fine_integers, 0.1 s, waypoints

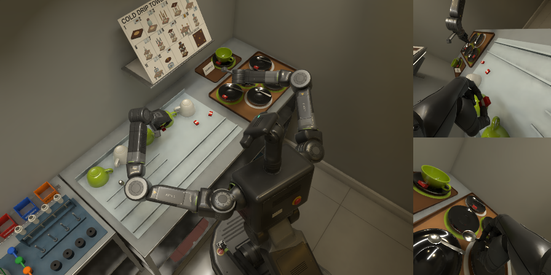R 652 -336 93, 9 -20 -98, 40 -89 22, 0, tips 17 37 106, 19 52 108, 7 43 69, -10 41 61, -21 40 55. L 584 230 138, 20 3 -98, -15 99 0, 6, tips 18 -31 107, 18 -60 108, 7 -43 68, -10 -41 61, -22 -40 55. Base. Camera -270 510 1284, 49 -31 -81, -53 -85 0
65247,-33557,9260,28635,6122,687,0,1739,3672,10639,1932,5202,10757,670,4350,6856,-969,4074,6118,-2127,3995,5520,58441,22982,13758,-2178,29312,206,564,1770,-3100,10653,1831,-5993,10839,670,-4336,6844,-973,-4122,6083,-2163,-4005,5537,0,0,0

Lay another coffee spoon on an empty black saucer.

65154,-33516,9317,28636,6127,703,53,1829,3885,10502,1981,5028,10653,666,4346,6907,-980,4095,6175,-2059,4007,5598,58339,23057,13808,-2189,29355,149,234,1740,-3293,10530,1858,-5618,10668,666,-4337,6870,-979,-4119,6092,-2136,-4006,5532,845,-2882,-221
